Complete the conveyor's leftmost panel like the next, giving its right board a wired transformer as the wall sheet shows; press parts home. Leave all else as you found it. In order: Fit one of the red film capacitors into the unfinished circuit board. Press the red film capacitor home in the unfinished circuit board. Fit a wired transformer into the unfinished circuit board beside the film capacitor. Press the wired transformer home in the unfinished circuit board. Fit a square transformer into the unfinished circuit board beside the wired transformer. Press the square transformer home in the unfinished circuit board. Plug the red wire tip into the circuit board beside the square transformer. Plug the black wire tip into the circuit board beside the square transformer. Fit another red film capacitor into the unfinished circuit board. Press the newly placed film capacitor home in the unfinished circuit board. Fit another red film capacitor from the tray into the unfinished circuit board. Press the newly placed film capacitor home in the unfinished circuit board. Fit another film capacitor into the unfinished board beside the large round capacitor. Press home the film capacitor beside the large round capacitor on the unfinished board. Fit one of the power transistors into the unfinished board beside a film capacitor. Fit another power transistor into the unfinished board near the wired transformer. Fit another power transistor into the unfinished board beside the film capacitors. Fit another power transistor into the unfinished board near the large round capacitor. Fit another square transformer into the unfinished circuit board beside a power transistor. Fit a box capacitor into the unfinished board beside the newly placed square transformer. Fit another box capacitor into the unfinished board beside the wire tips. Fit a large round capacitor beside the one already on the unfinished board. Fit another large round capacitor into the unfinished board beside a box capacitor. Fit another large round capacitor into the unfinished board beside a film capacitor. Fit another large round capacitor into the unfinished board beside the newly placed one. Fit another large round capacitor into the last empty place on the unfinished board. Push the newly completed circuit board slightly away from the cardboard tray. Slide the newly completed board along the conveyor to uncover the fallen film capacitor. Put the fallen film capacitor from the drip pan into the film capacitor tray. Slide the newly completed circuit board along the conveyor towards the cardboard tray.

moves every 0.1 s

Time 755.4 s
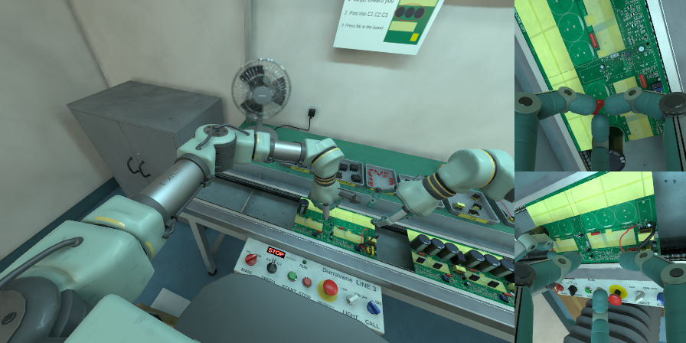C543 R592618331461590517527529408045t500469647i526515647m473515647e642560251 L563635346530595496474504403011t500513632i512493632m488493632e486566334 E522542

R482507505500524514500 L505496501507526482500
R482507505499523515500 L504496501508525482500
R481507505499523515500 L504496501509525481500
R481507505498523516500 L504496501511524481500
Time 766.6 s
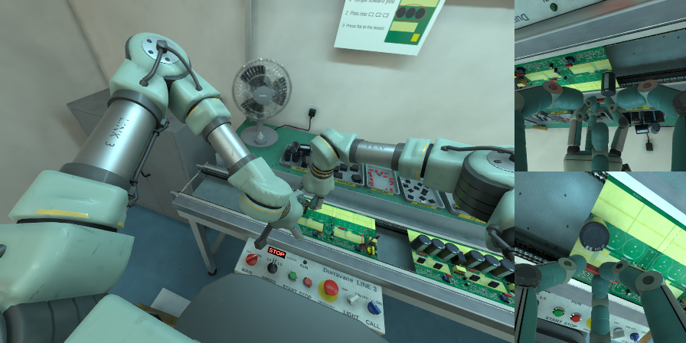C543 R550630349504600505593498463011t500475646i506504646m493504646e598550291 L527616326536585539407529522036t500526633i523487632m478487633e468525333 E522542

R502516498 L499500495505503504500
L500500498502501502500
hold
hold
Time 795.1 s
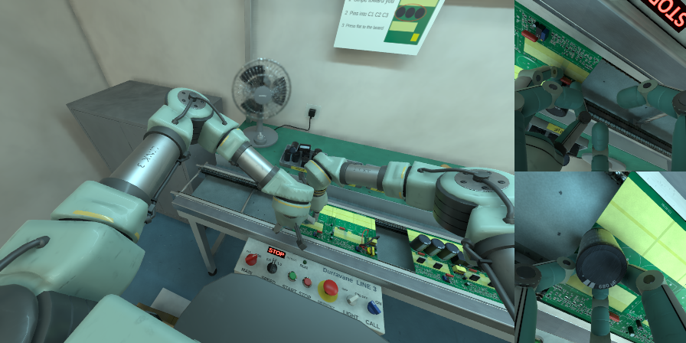C543 R549646349504600508597498475014t500474647i507503646m491506647e596561291 L531634338516591539429538440036t500526633i523487632m478487633e474548337 E522542

Rt500490499i518511500m484509499
Rt500489500m482510499
Ri513508501m482510499
Rt500501500m487507499
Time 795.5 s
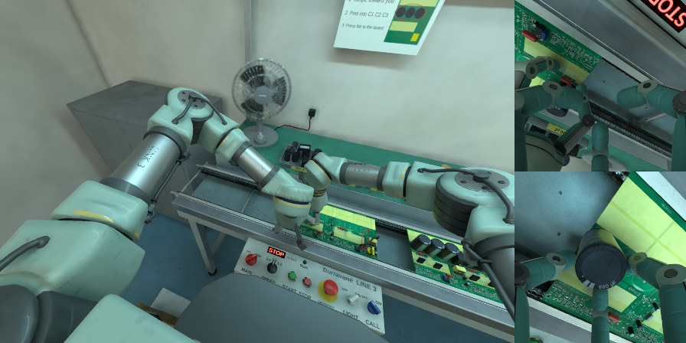C543 R549646349504600508597498475044t500463647i522512646m476514646e596561291 L531634337516591539429538440036t500526633i523487632m478487633e474548337 E522542

Rt500506500m491505500
Rt500508500m495503500
Rt500507500m499501501
Rm501499501
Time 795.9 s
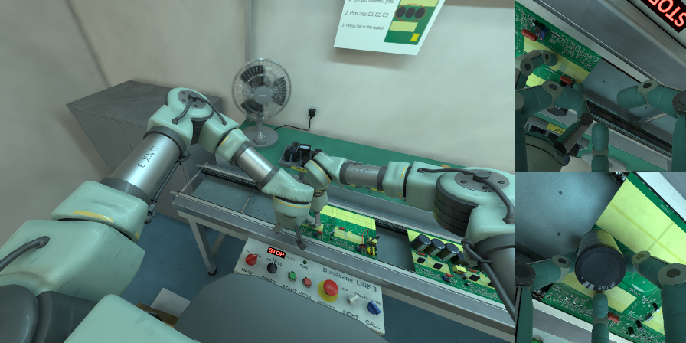C543 R549646349504600508597498475046t500470647i524513647m469518645e596561291 L531634337516591539429538440036t500526633i523487632m478487633e474548337 E522542

Rm503498501
Rm504498501
Rm505497501
Rm505497501
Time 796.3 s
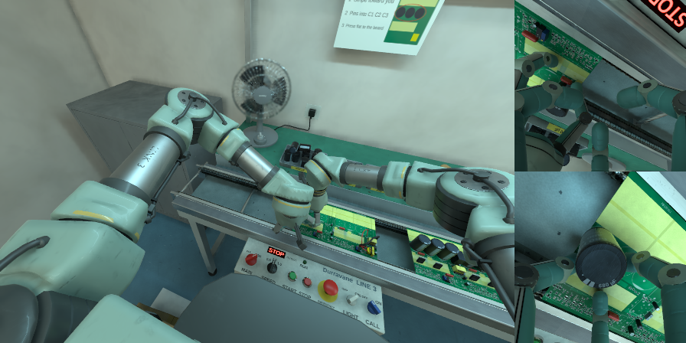C543 R549646349504600508597498475042t500472647i524513647m472516646e596561292 L531634338516591539429538440036t500526633i523487632m478487633e474548337 E522542

R502502498m504497501
R502500498m504498501
R502498498
R502496498
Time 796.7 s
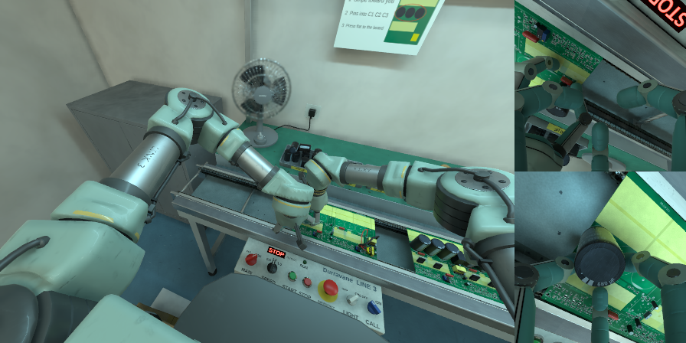C543 R549646349504600508597498475039t500472647i524513647m476514647e596561292 L531634338516591539429538440036t500526633i523487632m478487633e474548337 E522542

R502495498m500500499
hold
hold
hold
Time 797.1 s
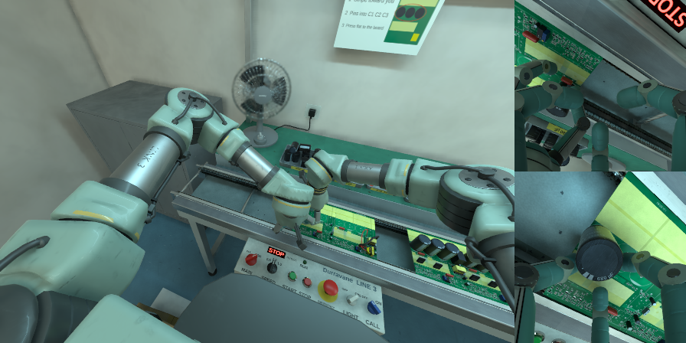C543 R549644349504600508597498475038t500472647i524513647m477513646e597559291 L531634337516591539429538440036t500526633i523487632m478487633e474548337 E522542

R501498496502503500500t500504500i496498500m503498500 L499499497500501500500
R500496495504507501500t500505500m504498500 L497498495501502499500
R499496495506510502500t500505500i495498500 L495497493501503498500
R499499495506511503500t500505500i495498500m504498500 L494497493501504498500
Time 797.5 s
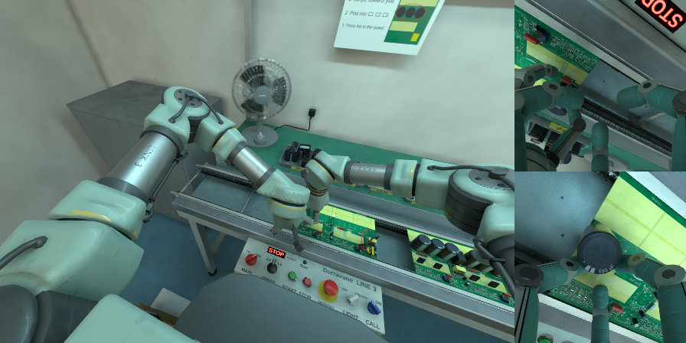C543 R549643348503599513594501466030t500477647i520511647m480512646e599558290 L530633336518590539428539443036t500526633i523487632m478487633e472547337 E522542

R499500495506512503500t500505500i495498500m504498500 L494496493501504498500
R499501496506512503500t500505500i496497500m504498500 L494496493501504498500
R499501496507512503500t500505500i496497500m504498500 L495497493501503499500
R499501496507512504500t500505500i496497500m504498500 L495497494501503499500
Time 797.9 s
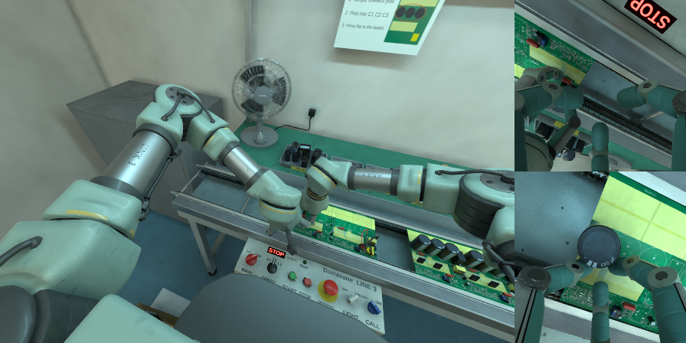C543 R547642348502598520588508453019t500483647i515508647m484509646e602559289 L527631333522589539426542447036t500526633i523487632m478487633e468546337 E522542

R499501496507512504500t500505500i495497500m504497500 L495497493501503499500
R500501497506511504500t500505500i495497500m504497500 L495497494501503498500
R499501497504507503500t500505500i495497500m504497500 L497498495
R501502498t500505500i495497500m504498500
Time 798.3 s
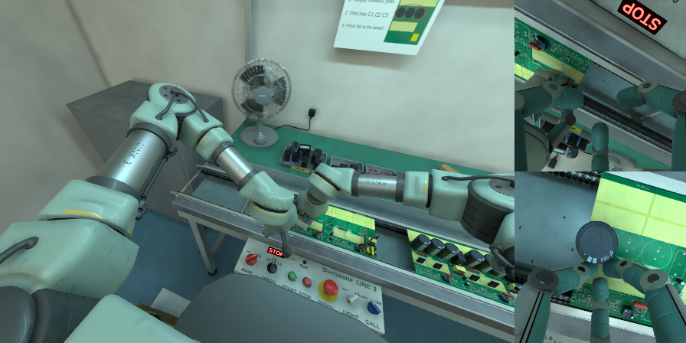C543 R546642347500596527581516443007t500489647i510505647m489506647e605561288 L525630332526588539426544450036t500526633i523487632m478487633e465545337 E522542

R502503500t500505500i495497500m504498500
R503504501t500505500i495497500m504498500
R503503501t500504500i496498499m504497500
R503502501m505497500
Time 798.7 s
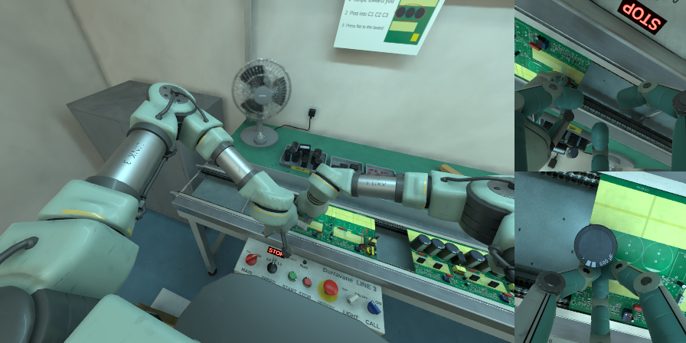C543 R547643348500596527581516443000t500493648i507504648m492505647e605561287 L525630331525588539426544449036t500526633i523487632m478487633e465545337 E522542

Rt500503499i496497498m502499499
Rt500506497i492495496m505497497
Rm505497496
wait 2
R502503498
R502505498
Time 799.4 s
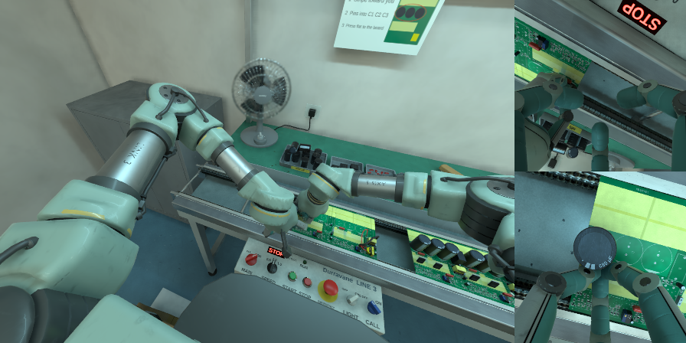C543 R547643348500596527581516443000t500493647i506504648m493504647e605561288 L525630331525588539426544449036t500526633i523487632m478487633e465545337 E522542

R502506498i494496496
R502505499
R501504499t500505497
R501505499t500510494i487492491m512493493
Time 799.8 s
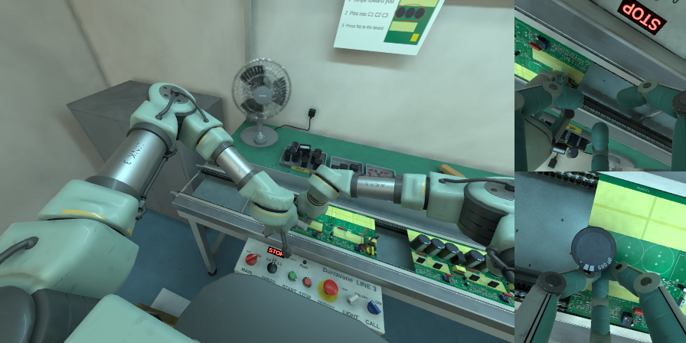C543 R547644349500596527581516443000t500494647i506505647m493504647e605562288 L525630332525588539426544449036t500526633i523487632m478487633e465545337 E522542

Rt500521486i473484478m525485480
R502505499t500532476i462477461m536479464
R502505498t500537468i458474448m541476451
Rt500538466i457474445m541476449
hold
Rt500537467i458474446
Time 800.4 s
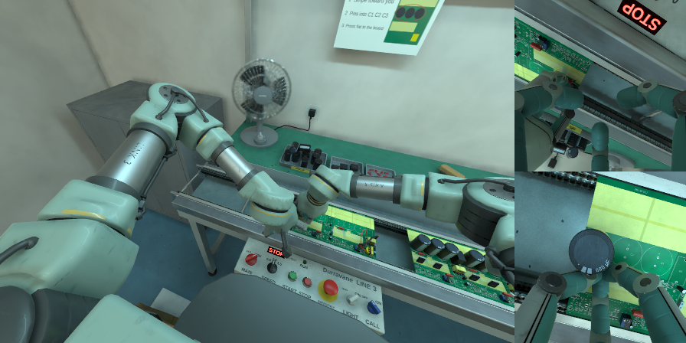C543 R547644349500596527581516443000t500496646i504504646m495503646e605563288 L525630332525588539426544449036t500526633i523487632m478487633e465545338 E522542

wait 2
R502503498
R502501498
R502499498
R502497498
R502494498
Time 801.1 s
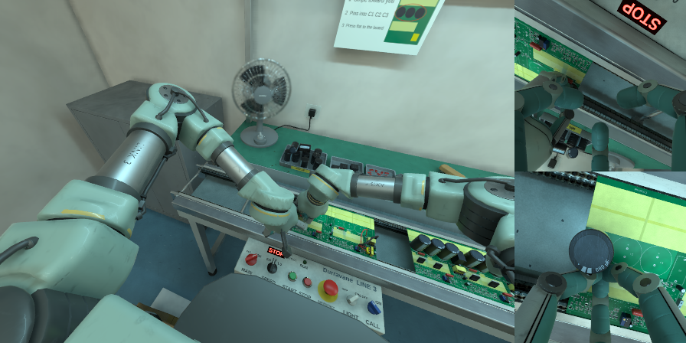C543 R547644348500596527581516443000t500496646i504504646m494503646e605562287 L525630331525588539426544449036t500526633i523487632m478487633e465545337 E522542

R502493498
hold
hold
hold
hold
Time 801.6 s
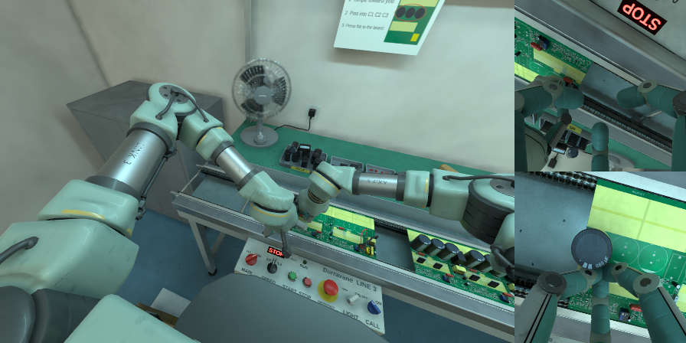C543 R547642348500596527581516443000t500496646i504504646m494503646e605561287 L525630331525588539426544449036t500526633i523487632m478487633e465545337 E522542

Rt500533472i461476455m537478458
R501491499499500500500t500528478i466479464m533482467
R501471502497500500500t500522483i471483473m527485475
R501465507493500500500t500516488i478487481m521489483
R501477513489499501500t500510493i485491489m513494490
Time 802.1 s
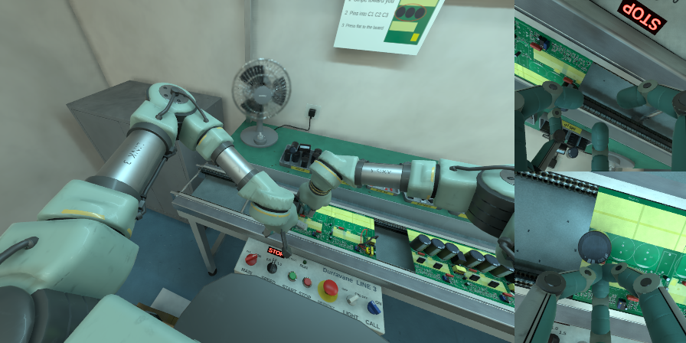C543 R547636349500597525581515443000t500496646i504505647m494504646e604555288 L525630331525588539426544449036t500526633i523487632m478487633e465545337 E522542

R501496515486499501500t500503498i493496496m505498497
R501505516486499502500t500500499i497499498m501500499
R500506511489499501500
R501504504
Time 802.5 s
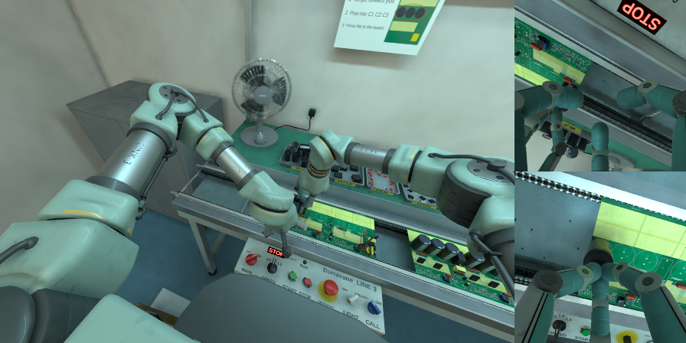C543 R547633355498600506581505442000t500493646i505505647m492505646e595556292 L525630331525588539426544449036t500526633i523487632m478487633e465545337 E522542

hold
hold
Rt500497501i500501501m498502502
R502502498500500500500t500499501m500501502
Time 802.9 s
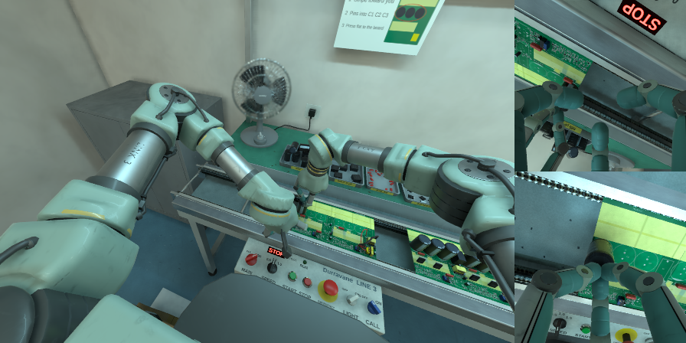C543 R547633356498600505582505442001t500492646i506505647m492505646e593556293 L525630331525588539426544449036t500526633i523487632m478487633e466545337 E522542

R502502498m500501501
Ri499499500m503499500
R501501498t500502500m504498499
R499501500t500512491i482489485m518489486
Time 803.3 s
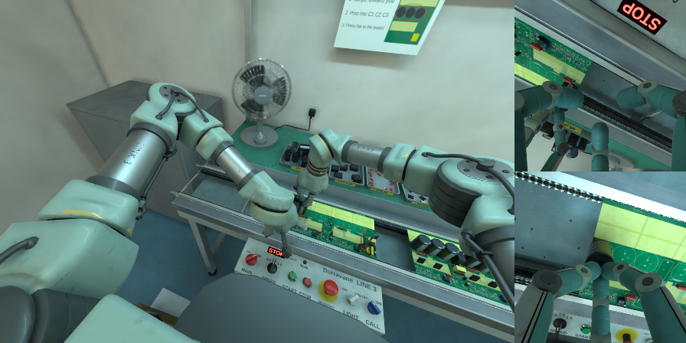C543 R547633356498600505582505442002t500492646i506506648m492505648e593556293 L525630331525588539426544449036t500526633i523487632m478487633e466545337 E522542

R498502501t500527479i466480465m534481466
R499504500t500530474i462478456m537479457
R501505498t500524482i468482468m531483469
R502505497t500517488i475485477m524486478
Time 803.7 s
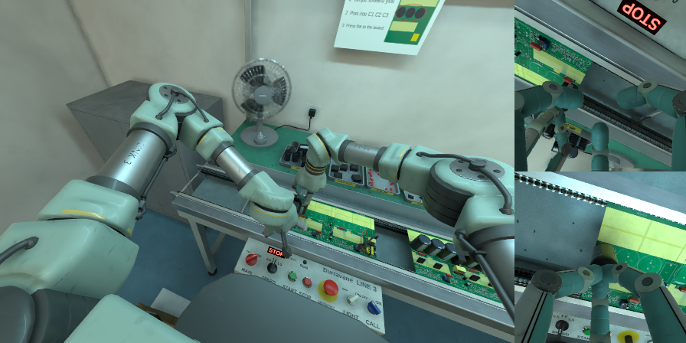C543 R546634357498600505582505442000t500495643i504504645m494503645e591557293 L525630331526588539426544449036t500526633i523487632m478487633e466545337 E522542

R502505497t500511493i482489485m517490486
Rt500505497i490493492m510494493
Rt500498500i498497498m502499498
Rt500497501i501499500m499500500
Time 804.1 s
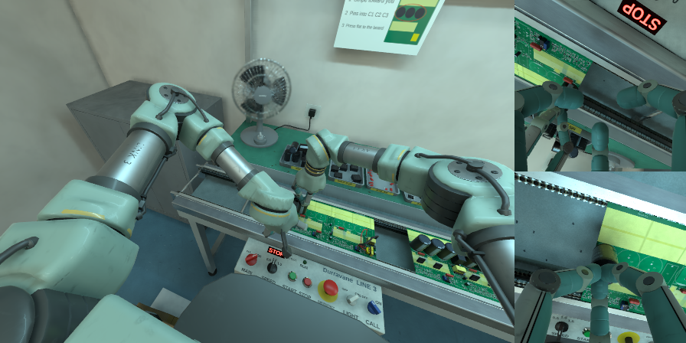C543 R545634357498600505582505442000t500493644i505504645m493503645e591557294 L525630331525588539426544449036t500526633i523487632m478487633e466545337 E522542

Rt500498500
hold
hold
R503504497t500507496i491494494m509495494
R502506497t500521486i474485476m526485477
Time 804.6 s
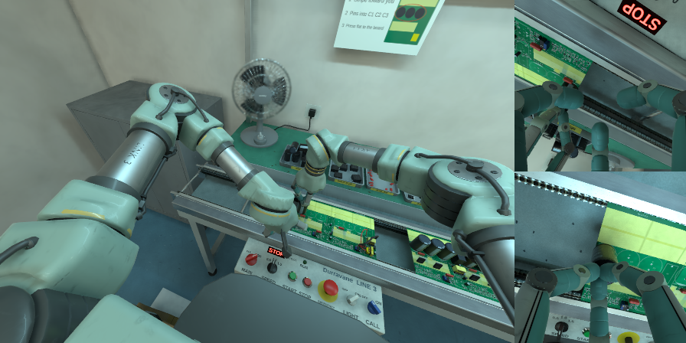C543 R546635357498600505582505442000t500492644i505504645m492502644e591557294 L525630331525588539426544449036t500526633i523487632m478487633e466545337 E522542

R502508497t500526481i469482467m531483468
R501508496t500519487i476485477m524487478
Rt500512492i484489486m517491487
Rt500515491i480487484m521489485
Rt500528479i467480464m534482465
R502507496t500533473i463477454m539479455
Ri462477454
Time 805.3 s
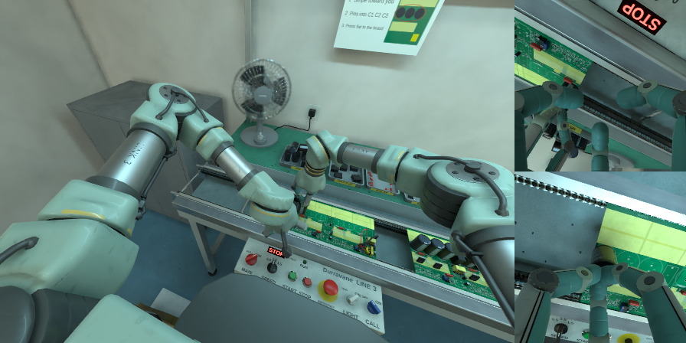C543 R546635358498600505582505442000t500495642i502504643m493501643e591558294 L525630332525588539426544449036t500526633i523487632m478487633e466545338 E522542

R502507496m539479456
R502509496t500532474m540479456
R502510496i462476455
R502512496t500533474
R502514496i462475454
R502517496t500533473m541479455
